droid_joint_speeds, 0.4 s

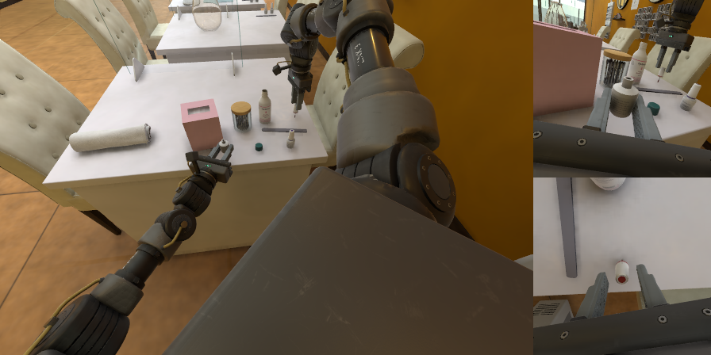R joints -56 124 11 57 -54 41 -143, 460 -728 65, 0 0 -100, 81 -58 0, 40. L joints 50 -18 -85 60 9 -3 -132, 506 -375 63, 34 -94 0, -94 -34 0, 28. Torso joints 596. Camera 97 -61 526, 38 -50 -78, -79 -61 0

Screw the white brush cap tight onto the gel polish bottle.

[-0.08, -0.01, 0.03, 0.00, 0.06, -0.03, 0.04, 1.00, 0.00, 0.00, 0.00, 0.00, 0.00, 0.00, 0.00, 1.00, 0.000]
